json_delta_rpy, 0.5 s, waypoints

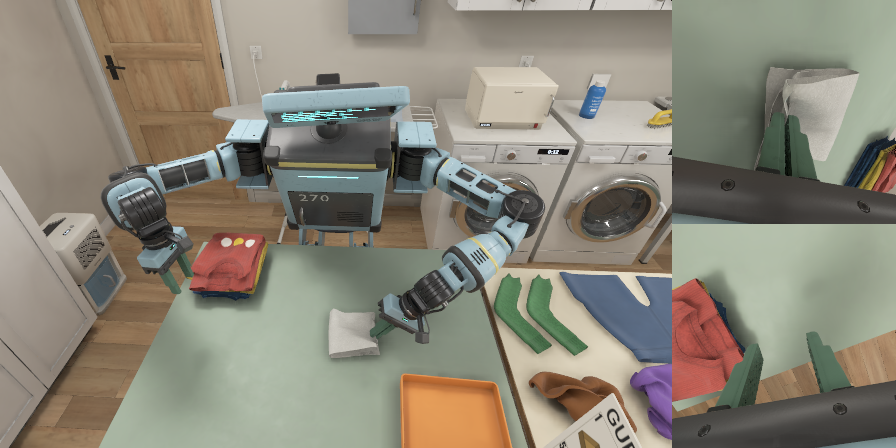R 490 -322 209, 3 14 -99, 98 -18 1, 44. L 481 145 31, 4 -61 -79, 4 -79 61, 2. Base. Camera 1082 93 869, -78 -6 -62, -7 100 -1

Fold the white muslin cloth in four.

{"right": {"position": {"x": 0.1, "y": -0.4, "z": -0.1}}, "left": {"position": {"x": 0.7, "y": 2.5, "z": -2.8}, "rotation": {"roll": -2.0, "pitch": -0.3, "yaw": 0.0}, "grip": 0.09}, "base": {"forward": 0.0, "left": -0.1, "turn_left": 0.0}}
